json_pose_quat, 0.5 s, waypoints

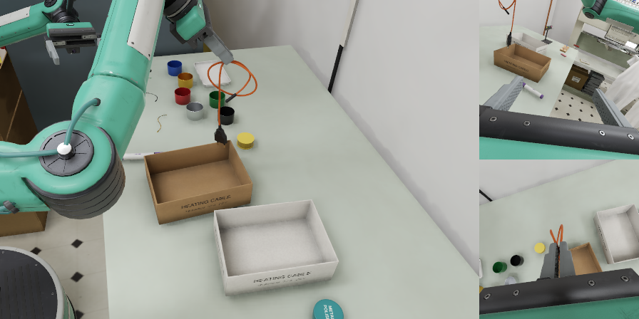R 764 -142 1080, 61 -21 -77, -32 -95 1, 4. L 524 190 951, 6 -98 -16, -99 -9 15, 110. Camera 459 -767 1457, 36 63 -69, 89 -44 6
{"right": {"position": [0.764, -0.142, 1.080], "rotation": [0.060, 0.928, -0.150, 0.337], "gripper": 0.004}, "left": {"position": [0.524, 0.190, 0.951], "rotation": [0.477, 0.593, -0.479, 0.438], "gripper": 0.110}}

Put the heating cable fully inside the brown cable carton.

{"right": {"position": [0.763, -0.137, 1.076], "rotation": [0.059, 0.928, -0.150, 0.337], "gripper": 0.000}, "left": {"position": [0.524, 0.189, 0.950], "rotation": [0.476, 0.593, -0.480, 0.438]}}
